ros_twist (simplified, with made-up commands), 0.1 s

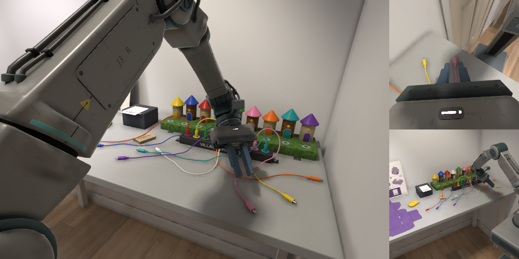R 483 -223 924, -65 -38 -66, -51 86 1, 22. Base. Camera -2 -196 1228, 90 19 -38, 22 -98 3

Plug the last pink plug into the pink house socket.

twist: {linear: {x: -0.009, y: 0.002, z: -0.028}, angular: {x: 0.00, y: 0.00, z: 0.00}}
gripper: {position: 0.022}
cmd_vel: {linear: {x: 0.000, y: 0.000}, angular: {z: 0.00}}
